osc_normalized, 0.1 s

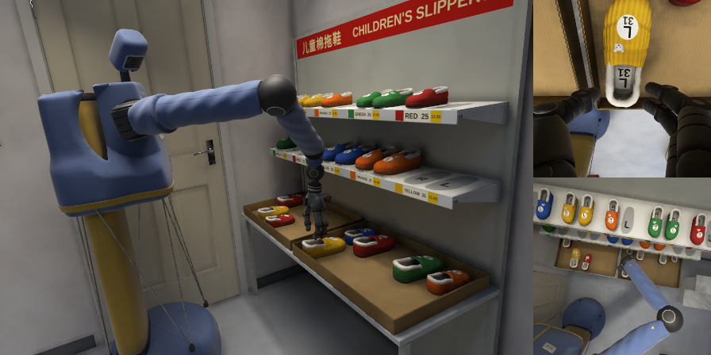R 719 -336 121, -10 -1 -100, 5 -100 0, 69, tips 0 -46 176, 15 45 178, -15 45 178. Base. Camera 171 -1548 729, 27 93 -26, 95 -31 -9

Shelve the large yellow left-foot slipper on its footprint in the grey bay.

[-0.003, -0.005, -0.010, 0.000, 0.000, 0.000, 0.09, 0.000, 0.000, 0.000, 0.000, 0.000, 0.000, 0.000, 0.000, 0.000, 0.000, 0.000, 0.000]
